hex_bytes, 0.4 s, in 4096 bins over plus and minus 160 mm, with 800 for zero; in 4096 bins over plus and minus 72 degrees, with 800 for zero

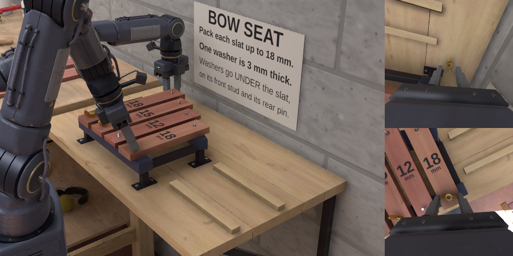R -154 626 1176, 33 94 10, 28 0 -96, 44. L -69 688 1615, 0 100 -1, 71 0 71, 32. Base. Camera 735, 0 45 89, 100 1 0

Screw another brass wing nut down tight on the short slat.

8047D68046AE800B96A7E800800800800800800B47800800800
